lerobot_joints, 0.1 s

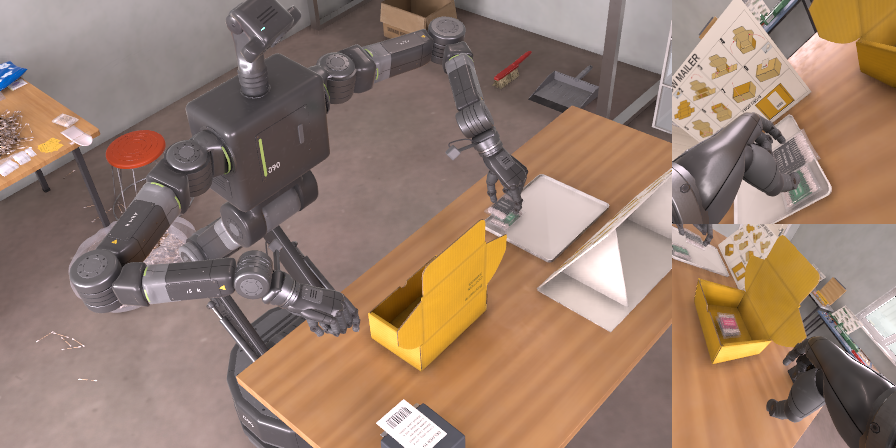R joints 79 72 -76 118 81 -45 7, 469 -227 169, 14 11 -98, 75 64 18, 39, tips 15 9 124, 15 84 125, 6 44 74, -10 40 66, -22 39 59. L joints 76 79 -84 119 53 -56 50, 451 348 99, 0 2 -100, -100 2 0, 33, tips 15 -14 124, 14 -79 125, 6 -45 63, -10 -42 56, -22 -41 51. Torso joints 264. Base. Camera 1311 -856 1381, -59 46 -66, 69 71 -11
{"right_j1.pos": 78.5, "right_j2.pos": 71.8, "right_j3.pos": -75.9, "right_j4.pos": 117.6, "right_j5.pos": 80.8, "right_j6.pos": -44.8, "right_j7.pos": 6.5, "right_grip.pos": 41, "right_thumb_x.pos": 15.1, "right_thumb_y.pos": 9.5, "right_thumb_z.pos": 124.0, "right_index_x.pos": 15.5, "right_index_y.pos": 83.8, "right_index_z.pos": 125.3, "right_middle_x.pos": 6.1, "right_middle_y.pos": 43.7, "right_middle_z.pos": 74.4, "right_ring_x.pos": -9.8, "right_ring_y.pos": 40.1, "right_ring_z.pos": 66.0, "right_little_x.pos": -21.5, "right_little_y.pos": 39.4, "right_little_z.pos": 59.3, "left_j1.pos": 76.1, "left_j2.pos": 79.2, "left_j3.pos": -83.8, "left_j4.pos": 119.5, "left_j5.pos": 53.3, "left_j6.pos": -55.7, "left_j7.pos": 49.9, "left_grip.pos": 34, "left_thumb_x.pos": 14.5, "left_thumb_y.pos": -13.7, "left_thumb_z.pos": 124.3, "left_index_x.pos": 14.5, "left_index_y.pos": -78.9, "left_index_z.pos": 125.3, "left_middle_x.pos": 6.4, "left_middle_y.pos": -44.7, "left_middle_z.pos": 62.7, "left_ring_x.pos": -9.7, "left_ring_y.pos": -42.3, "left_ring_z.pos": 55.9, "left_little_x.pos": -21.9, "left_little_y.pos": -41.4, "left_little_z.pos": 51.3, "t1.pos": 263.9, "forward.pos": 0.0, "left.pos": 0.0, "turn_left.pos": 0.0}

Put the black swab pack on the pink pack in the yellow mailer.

{"right_j1.pos": 78.5, "right_j2.pos": 71.8, "right_j3.pos": -75.9, "right_j4.pos": 117.6, "right_j5.pos": 80.8, "right_j6.pos": -44.8, "right_j7.pos": 6.5, "right_grip.pos": 41, "right_thumb_x.pos": 15.2, "right_thumb_y.pos": 9.6, "right_thumb_z.pos": 124.0, "right_index_x.pos": 15.4, "right_index_y.pos": 83.5, "right_index_z.pos": 125.2, "right_middle_x.pos": 6.1, "right_middle_y.pos": 43.7, "right_middle_z.pos": 74.3, "right_ring_x.pos": -9.8, "right_ring_y.pos": 40.1, "right_ring_z.pos": 65.6, "right_little_x.pos": -21.3, "right_little_y.pos": 39.3, "right_little_z.pos": 58.8, "left_j1.pos": 77.0, "left_j2.pos": 72.0, "left_j3.pos": -82.3, "left_j4.pos": 122.7, "left_j5.pos": 50.2, "left_j6.pos": -64.0, "left_j7.pos": 57.5, "left_grip.pos": 18, "left_thumb_x.pos": 15.4, "left_thumb_y.pos": -33.8, "left_thumb_z.pos": 121.3, "left_index_x.pos": 16.7, "left_index_y.pos": -59.1, "left_index_z.pos": 121.7, "left_middle_x.pos": 6.4, "left_middle_y.pos": -44.7, "left_middle_z.pos": 62.6, "left_ring_x.pos": -9.8, "left_ring_y.pos": -42.5, "left_ring_z.pos": 55.6, "left_little_x.pos": -21.6, "left_little_y.pos": -41.5, "left_little_z.pos": 51.4, "t1.pos": 264.0, "forward.pos": 0.1, "left.pos": 0.0, "turn_left.pos": 0.0}
